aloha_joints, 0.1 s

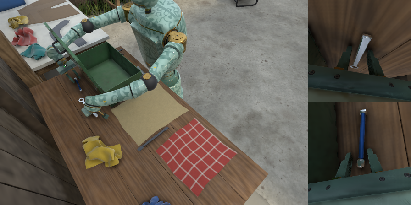R joints 100 24 -94 43 -80 95 -111, 664 -156 18, -13 59 -80, 99 10 -9, 36. L joints 99 24 -90 48 140 -83 136, 696 151 16, 5 -52 -85, 99 11 -1, 36. Torso joints 186. Base. Camera 753 833 863, -36 -47 -81, -78 63 -2
[1.727, 0.427, -1.574, 0.831, 2.446, -1.443, 2.380, 0.33, 1.737, 0.419, -1.646, 0.742, -1.394, 1.659, -1.929, 0.32, 0.186, 0.000, 0.000, 0.000]

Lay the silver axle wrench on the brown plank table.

[1.727, 0.428, -1.574, 0.831, 2.447, -1.444, 2.380, 0.00, 1.736, 0.415, -1.646, 0.735, -1.394, 1.662, -1.934, 0.00, 0.186, 0.000, 0.000, 0.000]
